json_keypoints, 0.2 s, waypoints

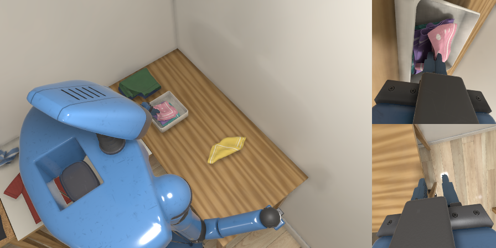R 459 -411 959, 38 2 -92, -3 -100 -3, 34. L 384 446 862, 71 -5 -70, 71 7 71, 5. Base. Camera -26 -515 2378, 28 44 -85, 80 -60 -5
{"right": {"points": [413.4, -413.5, 1069.6, 459.7, -384.4, 959.5, 458.3, -438.0, 957.8]}, "left": {"points": [299.3, 452.4, 946.0, 393.0, 446.7, 870.2, 375.6, 445.1, 852.9]}, "base": [0.0, 0.0, 0.000]}

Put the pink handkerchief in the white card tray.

{"right": {"points": [414.8, -413.0, 1070.9, 459.9, -384.6, 960.0, 458.5, -438.2, 958.7]}, "left": {"points": [298.4, 451.9, 943.1, 393.4, 446.7, 868.9, 375.2, 445.1, 850.2]}, "base": [0.1, 0.2, -0.001]}
